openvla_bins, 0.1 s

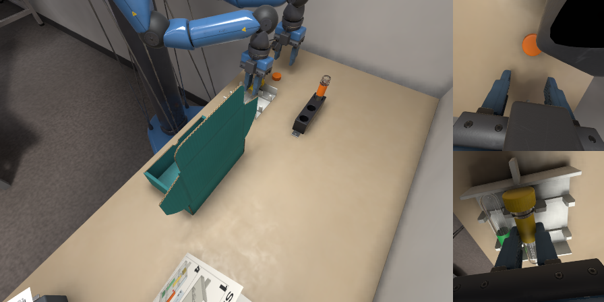R 89 -220 816, -9 67 73, 80 49 -35, 23. L 223 -355 881, 3 54 84, -80 -49 34, 54. Base. Camera 617, -3 -54 -84

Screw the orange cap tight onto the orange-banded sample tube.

128 129 130 128 128 128 26 128 128 128 128 128 128 146 128 128 128
